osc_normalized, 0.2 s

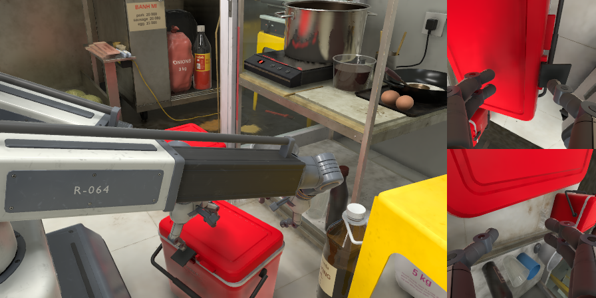R 689 -16 260, 0 61 -79, -20 77 60, 64, tips 0 -41 146, 12 40 147, -12 40 147. L 461 -8 276, 26 21 -94, -93 -22 -30, 72, tips 0 45 145, 12 -44 146, -12 -44 146. Camera 150 -656 864, 45 76 -46, 86 -51 0

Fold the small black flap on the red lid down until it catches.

[-0.004, 0.003, -0.052, 0.000, 0.000, 0.000, 0.00, 0.000, 0.000, 0.000, 0.000, 0.000, 0.000, 0.000, 0.000, 0.000, -0.004, 0.003, -0.051, 0.000, 0.000, 0.000, -0.41, 0.000, 0.076, 0.000, 0.000, -0.073, 0.000, 0.000, -0.073, 0.000]
